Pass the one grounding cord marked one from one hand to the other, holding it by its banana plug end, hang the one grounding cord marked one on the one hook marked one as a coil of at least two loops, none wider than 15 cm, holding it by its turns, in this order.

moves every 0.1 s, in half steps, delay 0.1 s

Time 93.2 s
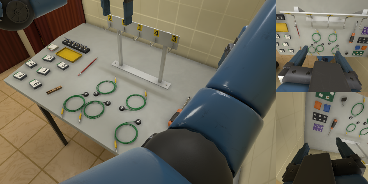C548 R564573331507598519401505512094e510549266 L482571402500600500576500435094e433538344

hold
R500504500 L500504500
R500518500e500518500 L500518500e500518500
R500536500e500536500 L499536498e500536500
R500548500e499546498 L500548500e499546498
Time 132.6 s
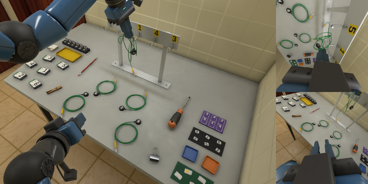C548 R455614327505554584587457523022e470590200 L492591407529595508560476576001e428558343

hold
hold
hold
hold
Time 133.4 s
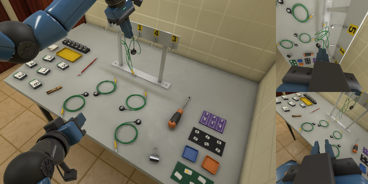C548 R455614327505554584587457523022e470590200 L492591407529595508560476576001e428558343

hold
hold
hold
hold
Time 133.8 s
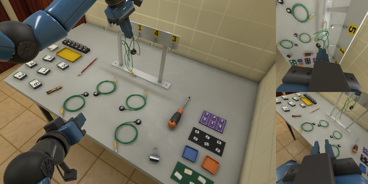C548 R455614327505554584587457523022e470590200 L492591407529595508560476576001e428558343

hold
hold
hold
hold
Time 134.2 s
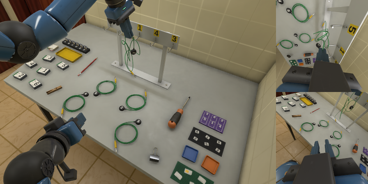C548 R455614327505554584587457523022e470590200 L492591407529595508560476576001e428558343

hold
hold
hold
hold
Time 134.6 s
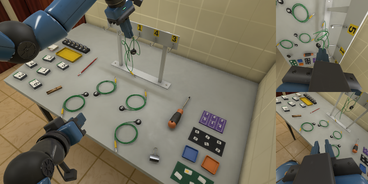C548 R455614327505554584587457523022e470590200 L492591407529595508560476576001e428558343

hold
hold
hold
hold
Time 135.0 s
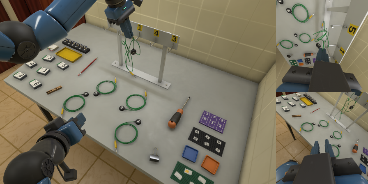C548 R455614327505554584587457523022e470590200 L492591407529595508560476576001e428558343

hold
hold
hold
hold
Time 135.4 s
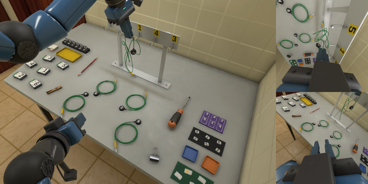C548 R455614327505554584587457523022e470590200 L492591407529595508560476576001e428558343

hold
hold
hold
hold
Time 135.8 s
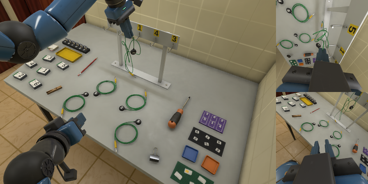C548 R455614327505554584587457523022e470590200 L492591407529595508560476576001e428558343

hold
hold
hold
hold
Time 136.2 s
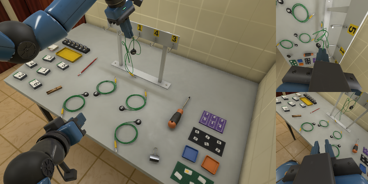C548 R455614327505554584587457523022e470590200 L492591407529595508560476576001e428558343

hold
hold
hold
hold
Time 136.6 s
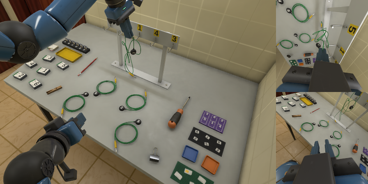C548 R455614327505554584587457523022e470590200 L492591407529595508560476576001e428558343

hold
hold
hold
hold
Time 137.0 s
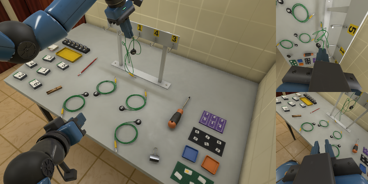C548 R455614327505554584587457523022e470590200 L492591407529595508560476576001e428558343

hold
hold
hold
hold
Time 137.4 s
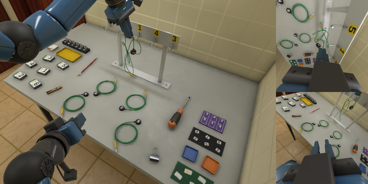C548 R455614327505554584587457523022e470590200 L492591407529595508560476576001e428558343

hold
hold
hold
hold
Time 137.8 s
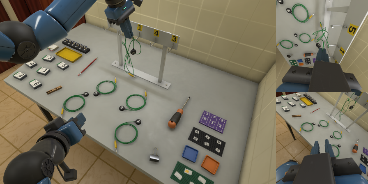C548 R455614327505554584587457523022e470590200 L492591407529595508560476576001e428558343

hold
hold
hold
hold
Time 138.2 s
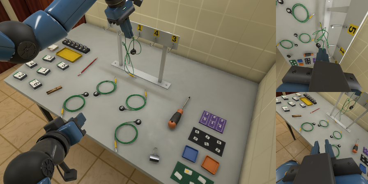C548 R455614327505554584587457523022e470590200 L492591407529595508560476576001e428558343

hold
L502496499499496498500
L503492501497492499500
L504486500495486498500
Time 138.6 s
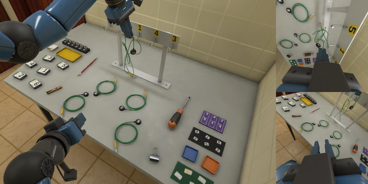C548 R455614327505554584587457523022e470590200 L493590407529595508558476577001e428558343

L509482500495480498500
L512476500492474498500
L513474500492470498500
L512474500492470498500
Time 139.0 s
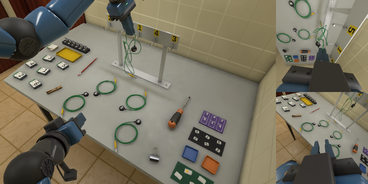C548 R455614327505554584587457523022e470590200 L494587407529595508547479586001e430556344

L512476500492472498500
L512476500492476498500
L509480500492478498500
L506484499495482498500
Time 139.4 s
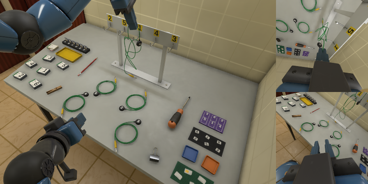C548 R455614327505554584587457523022e470590200 L497581408529595508525485596001e432552345

L504490500497490499500
hold
L500498500500498500500
hold
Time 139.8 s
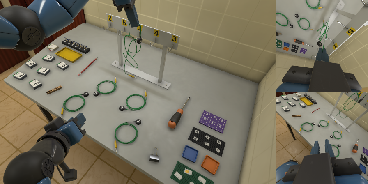C548 R455614327505554584587457523022e470590200 L498579408529595508519486597001e433551346

hold
hold
hold
hold
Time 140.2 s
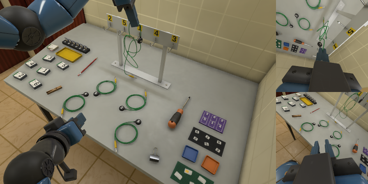C548 R455614327505554584587457523022e470590200 L498579408529595508518486597001e433551346

hold
hold
hold
hold
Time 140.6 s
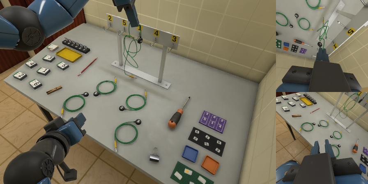C548 R455614327505554584587457523022e470590200 L498579408529595508518486597001e433551346

hold
hold
hold
hold
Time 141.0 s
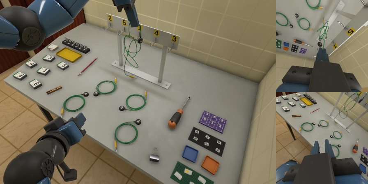C548 R455614327505554584587457523022e470590200 L498579408529595508518486597001e433551346

L502500504
L506500506
L509500513
L511498519
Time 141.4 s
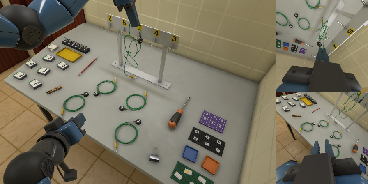C548 R455614327505554584587457523022e470590200 L499580409529595508518486597001e434549347

L511498521
L513500520
L513500520
L511500519500502500500
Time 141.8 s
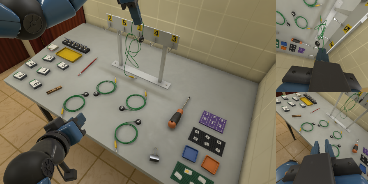C548 R455614327505554584587457523022e470590200 L501580413529595508518487597001e435545349

L508506514502506499500
L505510509503508501500
L502516504503510501500
L502516499504512500500
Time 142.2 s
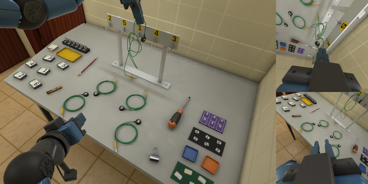C548 R455614327505554584587457523022e470590200 L503582416529596507523486596001e436540351

L500520496505514502500
L500518496505514502500
L499516498503510501500
L499510498502506499500
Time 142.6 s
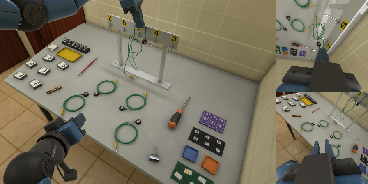C548 R455614327505554584587457523022e470590200 L503585416529595508532483593001e436542350

hold
hold
hold
L500500500
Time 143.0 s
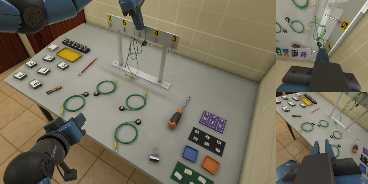C548 R455614327505554584587457523022e470590200 L503587415529595508534482592001e436543350

hold
hold
hold
hold
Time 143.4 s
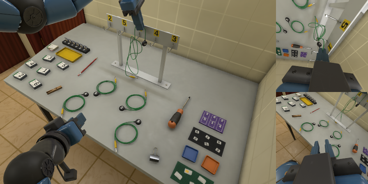C548 R455614327505554584587457523022e470590200 L503587415529595508534482592001e436543350

hold
hold
hold
hold
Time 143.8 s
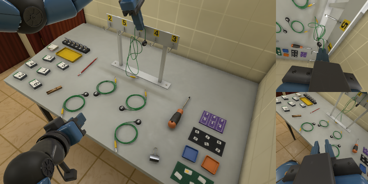C548 R455614327505554584587457523022e470590200 L503587415529595508534482592001e436543350

hold
hold
hold
L500498500501502502500
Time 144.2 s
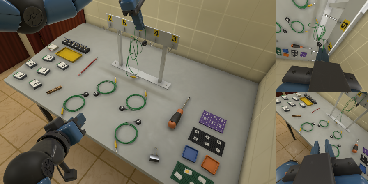C548 R455614327505554584587457523022e470590200 L503587415529595508534482592001e436543350

L501500497504506503500
L502502495507510505500
L502508492512516509500
L506508490516522512500
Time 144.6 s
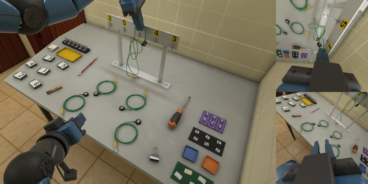C548 R455614327505554584587457523022e470590200 L503587415527596509538480590001e436543349

L506510490517526514500
L506510490518528513500
L505512488519528515500
L502512487519530515500
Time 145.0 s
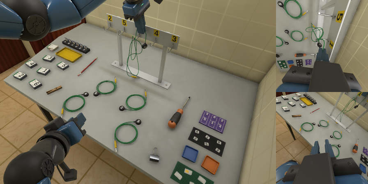C548 R455614327505554584587457523022e470590200 L505590413520596518559473576001e439547344

L502514487519530515500
L499514489522530515500
L498514488522530515500
L498514488519528515500
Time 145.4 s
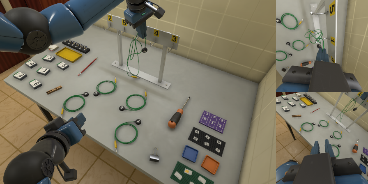C548 R455614327505554584587457523022e470590200 L505592410515595528576471559001e439551340

L499514489517526514500
L498516492516522512500
L499518494514518508500
L499522494510514506500
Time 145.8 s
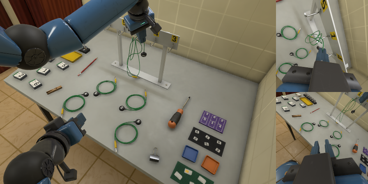C548 R455614327505554584587457523022e470590200 L505596408512592538588473538001e438557334

L498524496507510505500
L496526497505508504500
L498524496504508503500
L498524496504506503500
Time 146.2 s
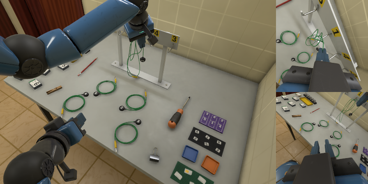C548 R455614327505554584587457523022e470590200 L504601407512590543592474529001e437561332

L498522496505506504500
L498520496505506504500
L499516498504506503500
L499510498503504501500
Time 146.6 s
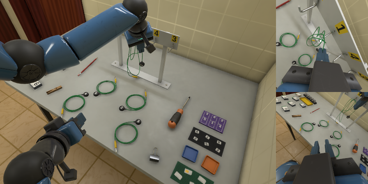C548 R455614327505554584587457523022e470590200 L504606407511589545594476523001e436563330

L499504498
L500500500
hold
hold
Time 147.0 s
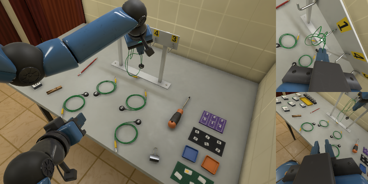C548 R455614327505554584587457523022e470590200 L504608407512588546595476521001e435564329

hold
hold
hold
L500500500500500500513
